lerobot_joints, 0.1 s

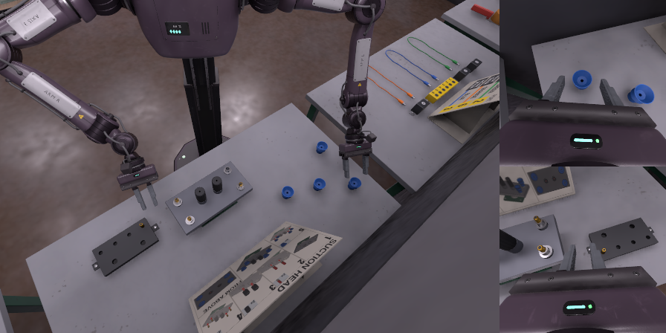R joints 71 59 -121 110 9 -36 -92, 521 -186 116, 73 21 -65, 28 -96 0, 26. L joints 62 84 -125 82 21 -3 -82, 458 576 73, 76 8 -65, 10 -99 0, 68. Torso joints 890. Base. Camera 843 54 923, -47 12 -88, 13 99 6
{"right_j1.pos": 70.9, "right_j2.pos": 59.3, "right_j3.pos": -120.5, "right_j4.pos": 110.2, "right_j5.pos": 9.1, "right_j6.pos": -36.3, "right_j7.pos": -92.2, "right_grip.pos": 24, "left_j1.pos": 62.2, "left_j2.pos": 84.1, "left_j3.pos": -124.5, "left_j4.pos": 82.1, "left_j5.pos": 21.4, "left_j6.pos": -3.2, "left_j7.pos": -82.1, "left_grip.pos": 62, "t1.pos": 889.7, "forward.pos": 0.0, "left.pos": 0.0, "turn_left.pos": 0.0}

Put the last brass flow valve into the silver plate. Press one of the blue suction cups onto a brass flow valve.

{"right_j1.pos": 69.6, "right_j2.pos": 59.4, "right_j3.pos": -122.2, "right_j4.pos": 103.3, "right_j5.pos": 11.7, "right_j6.pos": -31.3, "right_j7.pos": -91.2, "right_grip.pos": 24, "left_j1.pos": 62.0, "left_j2.pos": 83.8, "left_j3.pos": -124.6, "left_j4.pos": 81.8, "left_j5.pos": 21.7, "left_j6.pos": -3.1, "left_j7.pos": -81.8, "left_grip.pos": 62, "t1.pos": 890.8, "forward.pos": -0.1, "left.pos": -0.1, "turn_left.pos": 0.0}
